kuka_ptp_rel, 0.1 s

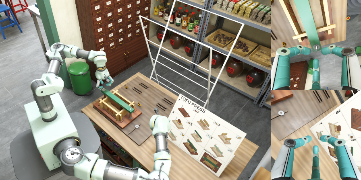R joints 82 49 -76 110 -129 80 -93, 572 -165 164, 45 34 -83, 67 -74 5, 29, tips 0 -22 146, 19 11 147, -19 11 147. L joints 108 64 -102 117 -117 109 -133, 423 331 166, 2 0 -100, -87 -50 -2, 32, tips 0 24 132, 21 -12 133, -21 -12 132. Torso joints 351. Base. Camera 17 -775 1243, 37 62 -69, 86 -51 1

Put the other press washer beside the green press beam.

R: PTP_REL {A1 -0.01, A2 -0.01, A3 0.00, A4 -0.05, A5 0.02, A6 -0.02, A7 -0.03}
R: GRIP(28.5)
L: PTP_REL {A1 1.71, A2 -3.06, A3 0.93, A4 -1.43, A5 1.54, A6 1.70, A7 -1.93}
L: GRIP(32.8)
